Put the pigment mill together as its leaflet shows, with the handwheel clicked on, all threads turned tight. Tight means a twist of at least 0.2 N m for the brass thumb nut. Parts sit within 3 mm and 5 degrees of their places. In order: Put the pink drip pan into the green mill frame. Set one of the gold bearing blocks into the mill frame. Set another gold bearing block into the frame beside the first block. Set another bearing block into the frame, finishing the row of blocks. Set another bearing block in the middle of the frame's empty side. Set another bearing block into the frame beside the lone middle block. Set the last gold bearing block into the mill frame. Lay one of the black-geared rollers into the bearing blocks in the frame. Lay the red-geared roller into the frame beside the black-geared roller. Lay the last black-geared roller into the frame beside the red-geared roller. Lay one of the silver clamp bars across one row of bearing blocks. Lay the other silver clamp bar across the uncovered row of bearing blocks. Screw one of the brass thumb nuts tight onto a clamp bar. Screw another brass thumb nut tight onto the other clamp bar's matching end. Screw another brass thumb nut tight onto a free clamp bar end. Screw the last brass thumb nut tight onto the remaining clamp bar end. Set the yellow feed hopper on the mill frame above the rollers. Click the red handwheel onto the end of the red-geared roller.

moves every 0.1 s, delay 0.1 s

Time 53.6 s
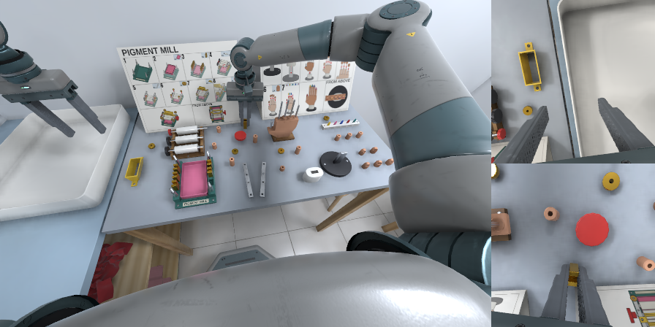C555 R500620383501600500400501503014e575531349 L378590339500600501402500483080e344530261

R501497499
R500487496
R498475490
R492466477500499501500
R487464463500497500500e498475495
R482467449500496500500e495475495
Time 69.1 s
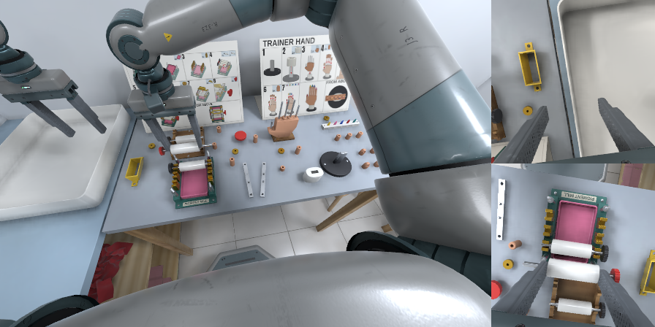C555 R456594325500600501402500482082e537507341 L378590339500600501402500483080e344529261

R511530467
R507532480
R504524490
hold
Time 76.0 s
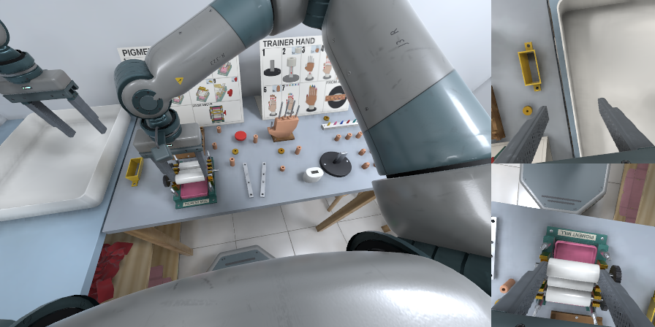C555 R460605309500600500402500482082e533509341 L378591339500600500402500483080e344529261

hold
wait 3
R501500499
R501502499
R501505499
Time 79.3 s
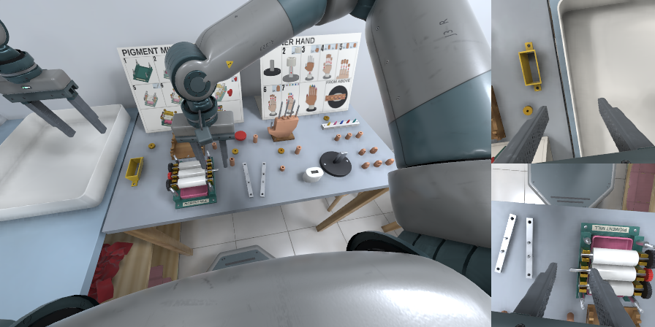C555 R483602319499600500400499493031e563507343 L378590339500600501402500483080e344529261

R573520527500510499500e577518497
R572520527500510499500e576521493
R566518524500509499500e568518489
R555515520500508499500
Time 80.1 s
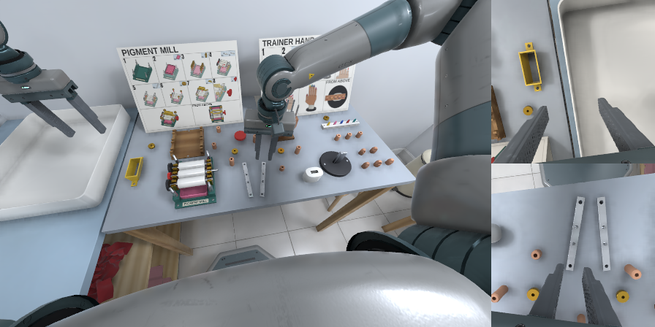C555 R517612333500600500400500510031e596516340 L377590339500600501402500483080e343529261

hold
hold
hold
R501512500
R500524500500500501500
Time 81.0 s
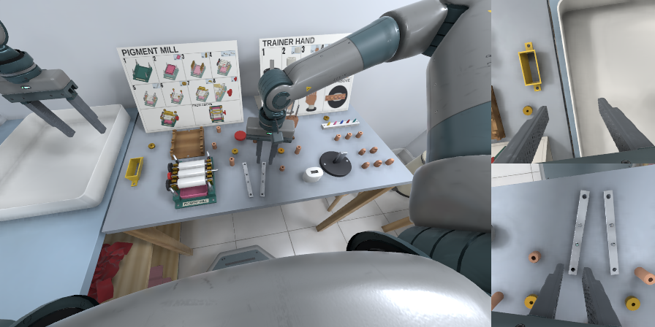C555 R517621333500600499401500510031e595522342 L378590339500600501402500483080e344529261

hold
R501503499501500500470
hold
hold
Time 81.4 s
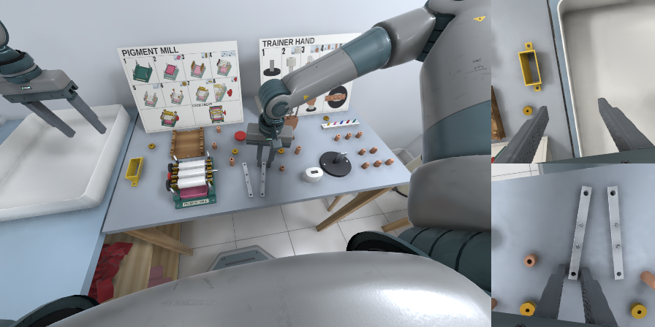C555 R517624333500600500401500510013e595523343 L378590339500600501402500483080e344529261

hold
R500497499
R497487499
R490474500500499500500
R476465500500496500500
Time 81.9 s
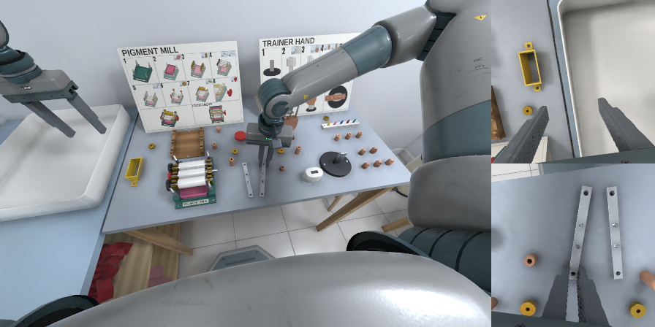C555 R516620333500600500400500510013e594522342 L378590339500600501402500483080e344529261

R461462500500493500500
R446463499500490500500e448477507
R434465499500488500500e437479508
R426468499500487500500e429481507
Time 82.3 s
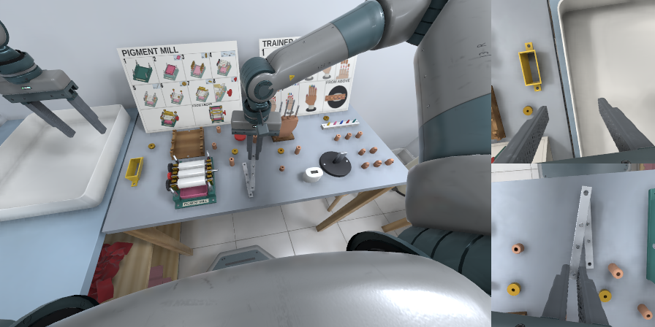C555 R502610334500600500400500501013e581514344 L378590339500600501402500483080e344529261

R424470499500486501500e428487505
R426474499500487501500e431492503
R432479499500488501500e438497501
R447491499500492501500e449503501
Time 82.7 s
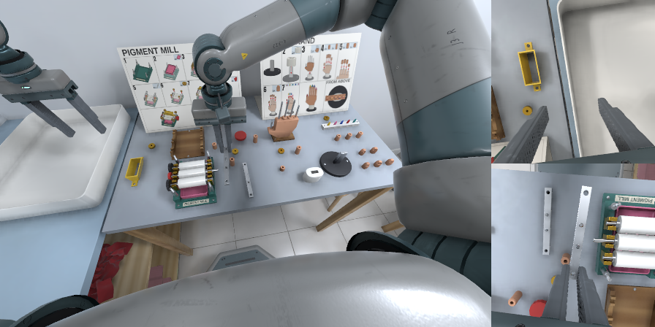C555 R479602333501600500401501487013e560510345 L378590339500600501402500483080e344529261

R462501499500495501500
R478506499
hold
hold
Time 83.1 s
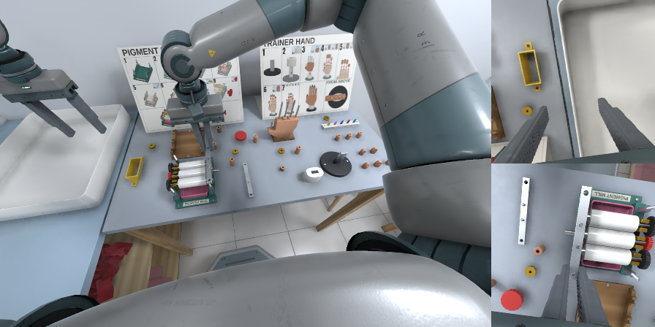C555 R469602333500600500402500483013e550512345 L378590339500600501402500483080e344529261

hold
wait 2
R501501499
R501503499
R501505499
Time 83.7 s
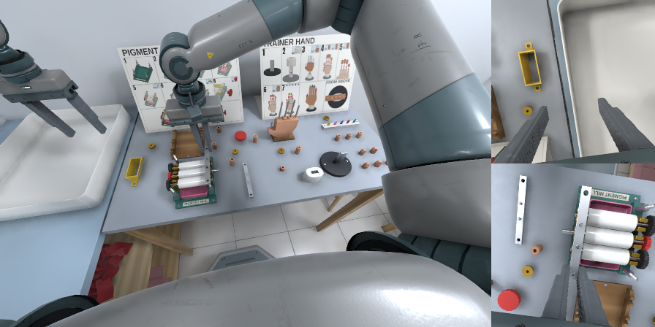C555 R469603333500600500402500483013e550512345 L378590339500600501402500483080e344529261

R501506499
R501506499
R501506500
R501504499
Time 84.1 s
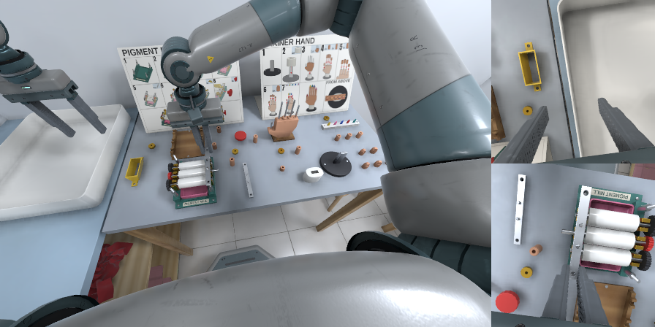C555 R469605333500600500402500483013e550514346 L378590339500600501402500483080e344529261

hold
R501501499
hold
hold
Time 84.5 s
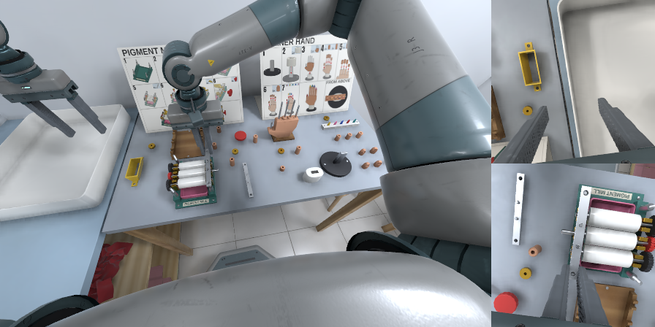C555 R469606333500600500402500483013e549514346 L378590339500600501402500483080e344529261

hold
R501503499
R501506499
R501508499
R501508499
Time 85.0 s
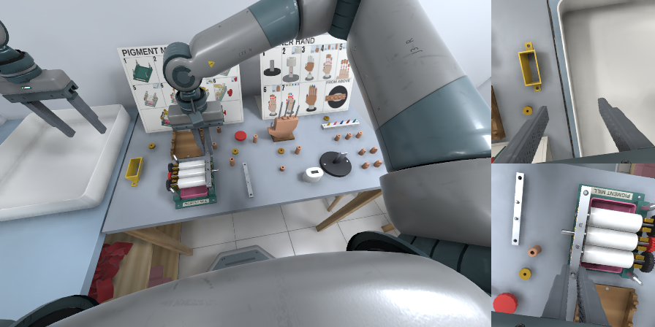C555 R469607333500600500402500483013e549515346 L378590339500600501402500483080e344529261

R501506499
R501504499
R501502499
R501501499500500500511
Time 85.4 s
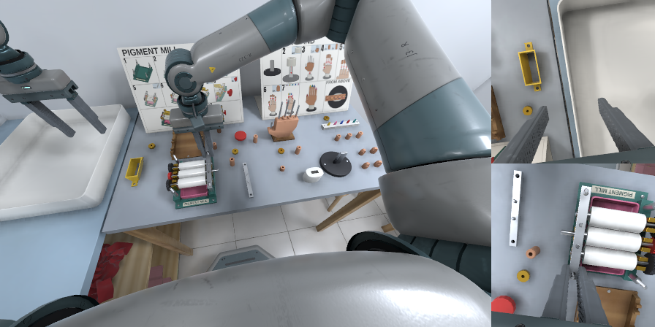C555 R469609333500600500402500483013e549516346 L378590339500600501402500483080e344529261

hold
R501500499
hold
hold
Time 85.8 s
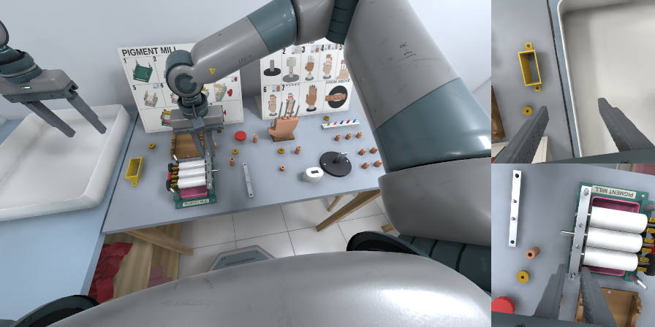C555 R469610333500600500402500483024e549516346 L378590339500600501402500483080e344529261

hold
R501496499
R501486499
R504474499
R516465499e518479494
R530464498500500500497
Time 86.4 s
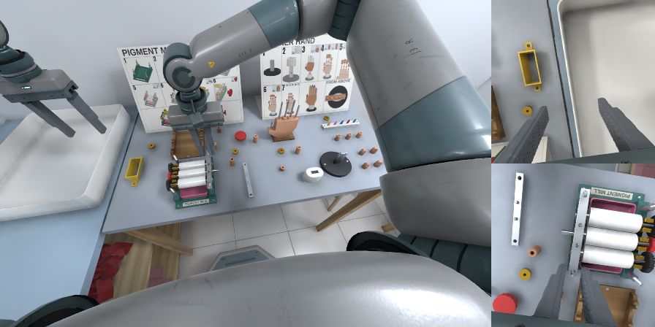C555 R470604333500600500402500483024e551513345 L378590339500600501402500483080e344529261

R547481497
R558504496
R563524496e554512501
R560534497
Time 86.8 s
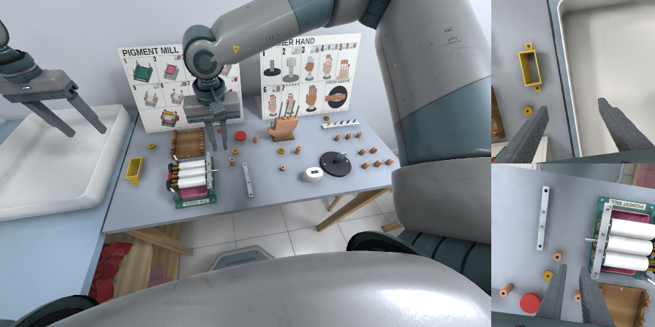C555 R485602333500600500402500483021e566511345 L378590339500600501402500483080e344529261

R551532496
R539527496
R525517497
hold
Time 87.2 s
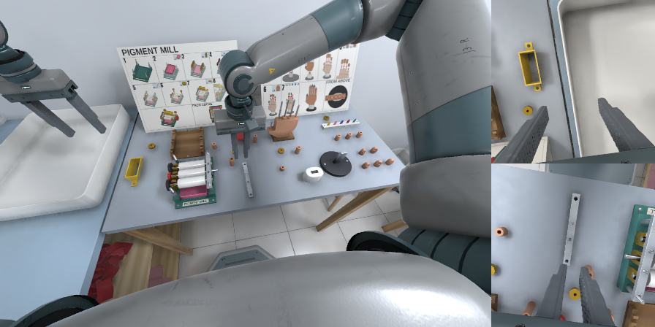C555 R498611332500600500402499483021e578516345 L378590339500600501402500483080e344529261

R506503499
hold
hold
hold
R501512500
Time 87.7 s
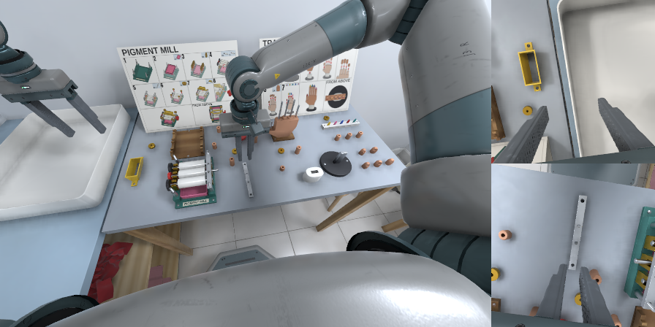C555 R500612332500600500402500483021e579516345 L378590339500600501402500483080e344529261

R501524501
R501532501
R501532501501500500500e493520507
R501524500e494514505
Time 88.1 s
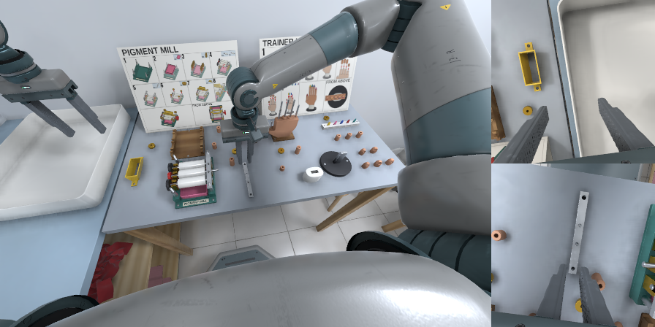C555 R500621332500600500402500483021e577522347 L378590339500600501402500483080e344529261

R501515499
hold
R502502499500500500479
hold
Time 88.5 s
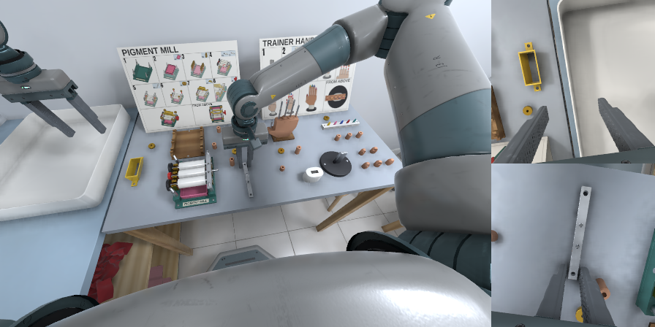C555 R500624332500600500402500483016e576524348 L378590339500600501402500483080e344529261

R501500499
hold
R501497499
R501484499
R500468499
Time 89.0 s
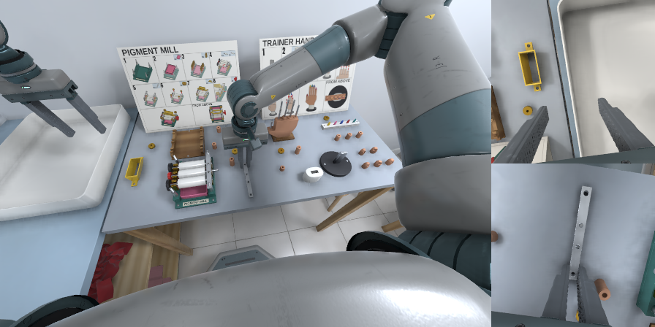C555 R500623332500600500402500483013e577523347 L378590339500600501402500483080e344529261

R494452499e501472492
R485444498e493465491
R467447497e473469494
R449456496e454474497
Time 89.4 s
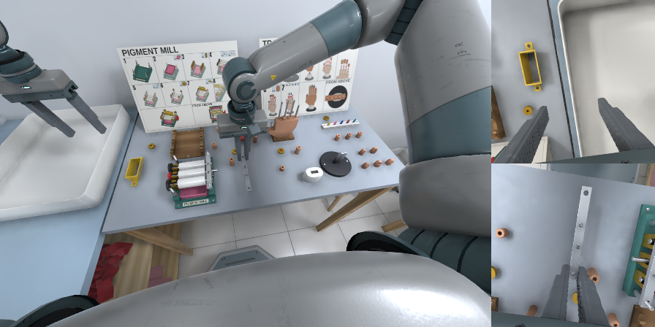C555 R496608332500600501402500483013e575514345 L378590339500600501402500483080e344529261

R432470495e434484499
R420480494e422491499
R414487493e417499497
R412491493e416504494
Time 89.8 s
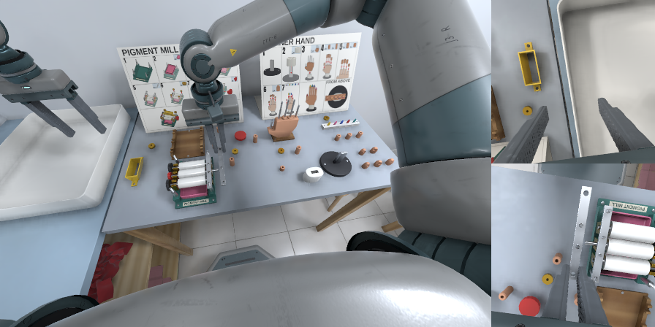C555 R473600331501600500402501483013e553509344 L378590339500600500402500483080e344529261

R417494493e421508491
R424498494e429510489
R440505495
R457512496
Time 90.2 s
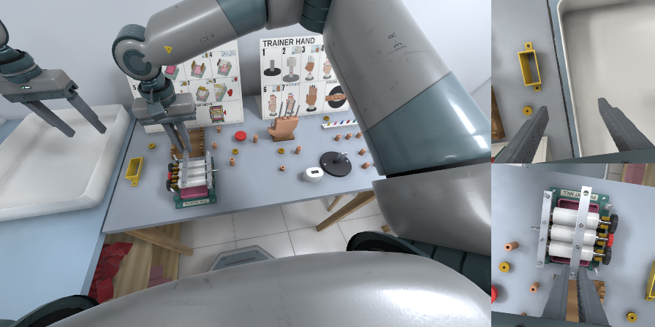C555 R449599329501600500402501483013e530511341 L378590339500600501402500483080e344529261

R476512498
R489508499
hold
R500501499500499501500
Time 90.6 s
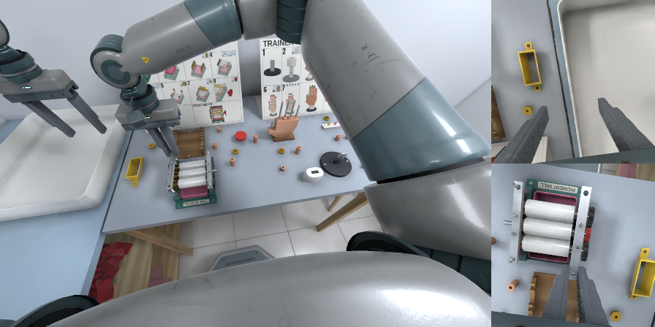C555 R443602329501600500402501483013e524514340 L378591339500600501402500483080e344529261

hold
hold
hold
R501501499
R501503499
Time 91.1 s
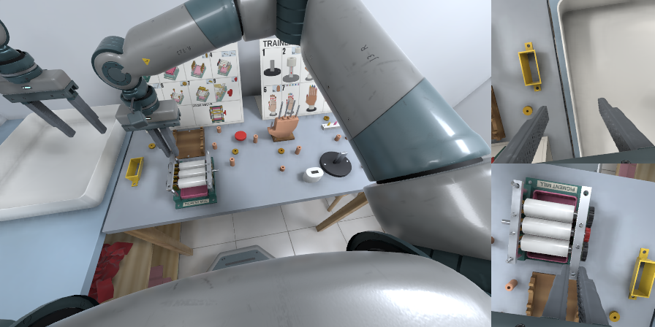C555 R442603329500600500402500482013e524515340 L378591339500600501402500483080e344529261

R501505499
R501506499
R501506499
R501506499
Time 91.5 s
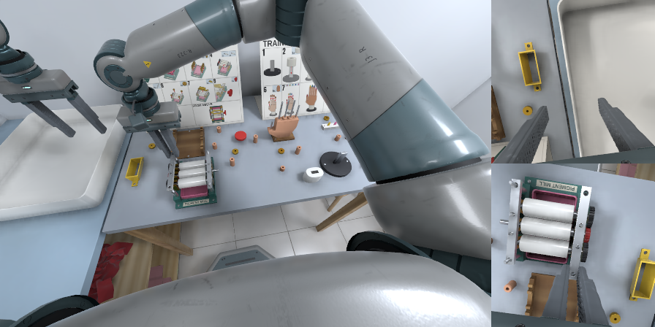C555 R442604329500600500402500482013e524516340 L378591339500600501402500483080e344529261

hold
hold
hold
hold
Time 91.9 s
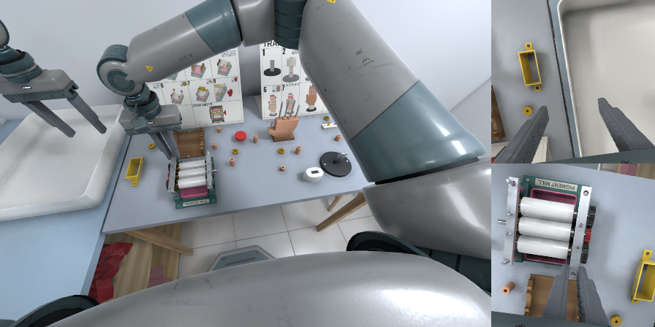C555 R442606328500600500402500482013e524516341 L378591339500600501402500483080e344529261

R501503499
R501507499
R501509499
R501508499
R501506499
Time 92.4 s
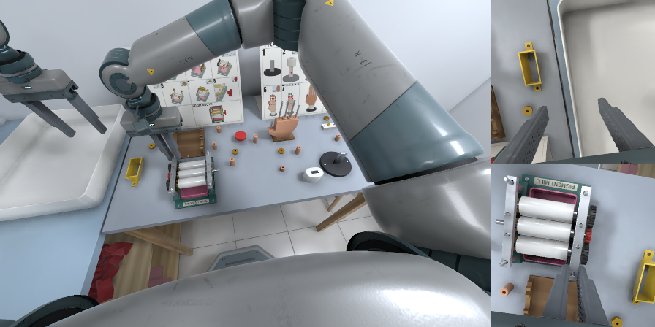C555 R442608328500600500402500482013e523518341 L378591339500600501402500483080e344529261

R501504499
hold
R501501499500500500510
R501500499500500500509
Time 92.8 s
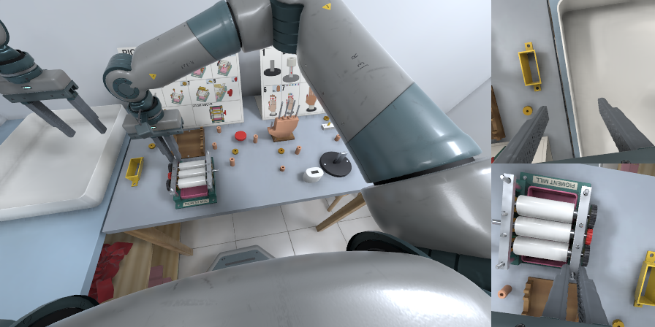C555 R442609328500600500402500482016e523519341 L378590339500600501402500483080e344529261

hold
hold
R501496499
R502483500
R505468500
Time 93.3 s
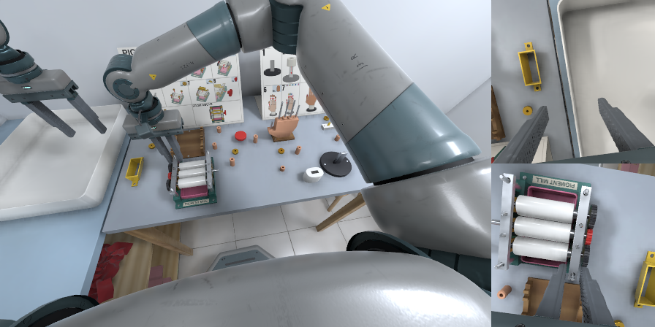C555 R442609328500600500402500482022e523518341 L378591339500600501402500483080e344529261

R517456503500499501500e521475498
R533453505500498500518
R553461510500496500500
R570474513500494500500
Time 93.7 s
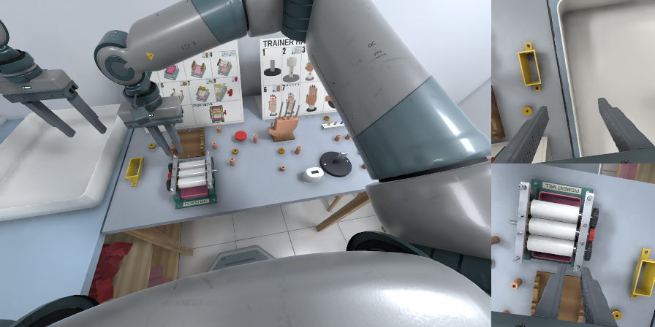C555 R448597330500600500402500481040e533510341 L378590339500600501402500483080e344529261

R582489516500493500500e579494511
R586501517500493500500e583502509
R588510517499493499500e584508506
R587517516499493499500e583515503
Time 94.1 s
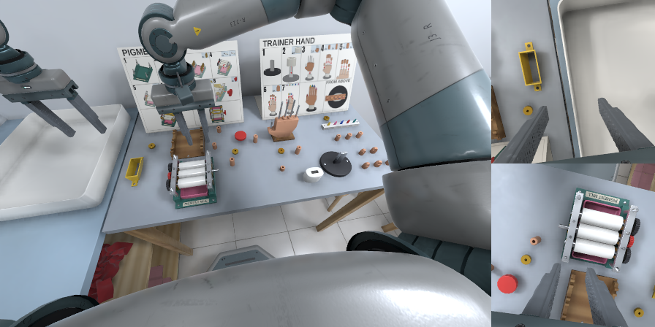C555 R475594336499600501404499473040e558508344 L378590339500600501402500483080e344529261

R587521517499493499500e583519499
R587524516500493499500e583522495
R586525516500493499500e582524490
R586526516500493499500e582525484
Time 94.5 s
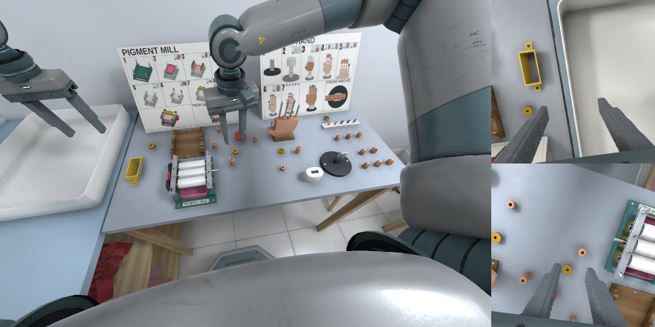C555 R498600341499600500406499467040e585514343 L378590339500600501402500483080e344529261

R584526516500493499500e580526479
R582526515500493499500e574527475
R571522513500494499500e561524476
R556518509500495499500e548519479
